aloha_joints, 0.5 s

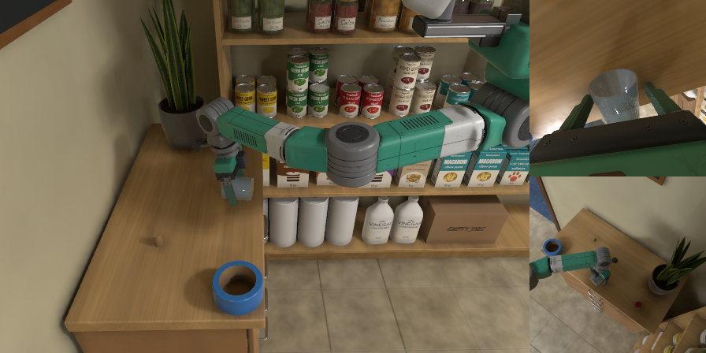R joints -21 84 91 64 -91 -95 149, 584 -108 26, -17 3 -99, -20 -98 0, 91. Torso joints 312. Base. Camera 525 720 696, -2 -80 -60, -100 3 -1
[-0.365, 1.471, 1.586, 1.109, -1.580, -1.658, 2.594, 0.83, 0.312, 0.000, 0.000, 0.000]

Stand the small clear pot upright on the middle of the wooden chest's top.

[-0.183, 1.465, 1.587, 0.745, -1.646, -1.839, 2.762, 0.83, 0.312, 0.000, 0.000, 0.000]
